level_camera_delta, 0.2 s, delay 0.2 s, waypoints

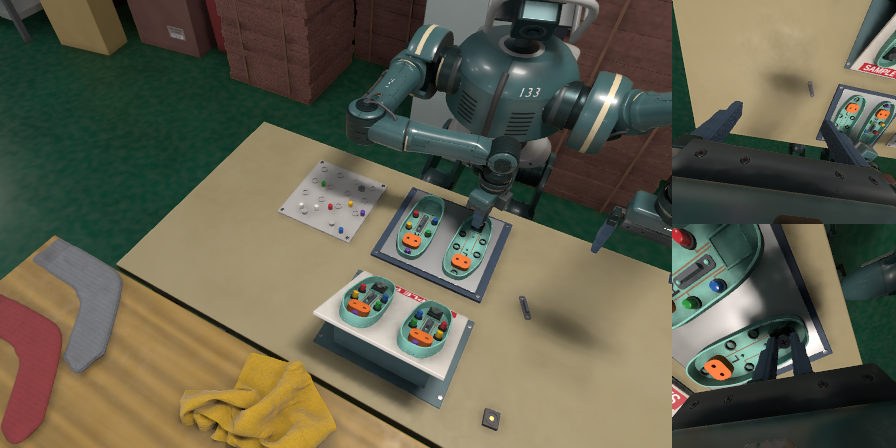R 339 851 709, 0 100 1, 70 -1 72, 18. L 488 627 433, 0 100 1, -86 -1 52, 110. Base. Camera 897, -1 77 63, 100 1 0

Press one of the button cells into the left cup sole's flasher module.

R499509500500500500491 L500500500499500500500 B500500500
